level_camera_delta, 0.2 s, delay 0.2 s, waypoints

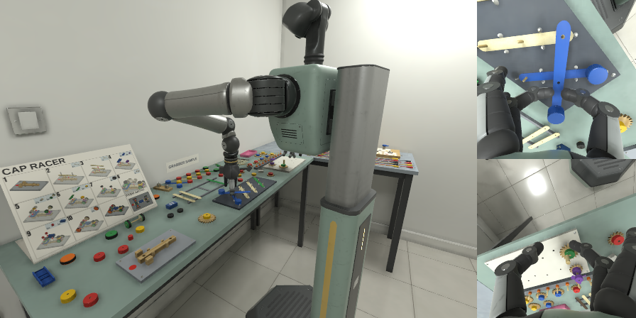R 364 347 1330, -1 100 0, -78 0 -62, 41, tips 0 -31 145, 23 102 129, 0 28 146, -23 102 129. L -37 424 940, -1 100 7, 9 7 -99, 9, tips 0 16 129, 23 -82 143, 0 -11 130, -23 -86 142. Base. Camera 460, 0 27 96, 100 1 0

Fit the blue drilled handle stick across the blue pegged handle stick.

R500500500500500500501t500500500i500500500m500500500r500500500 L500508500500500500491t500499498i500500500m500504498r500500500 B500501500
